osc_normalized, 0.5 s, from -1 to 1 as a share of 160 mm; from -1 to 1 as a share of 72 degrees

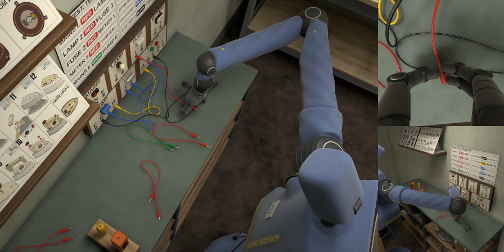R 586 -513 26, 16 -4 -99, -29 -96 -1, 4, tips 0 -12 158, 15 8 160, -15 21 159. Base. Camera 354 367 1489, 12 -47 -87, -92 -37 7

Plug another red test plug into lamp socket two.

[0.008, -0.002, 0.034, 0.000, 0.008, 0.000, 1.00, 0.000, 0.000, 0.000, 0.000, 0.000, 0.000, 0.000, 0.000, 0.000, 0.000, 0.000, 0.000]
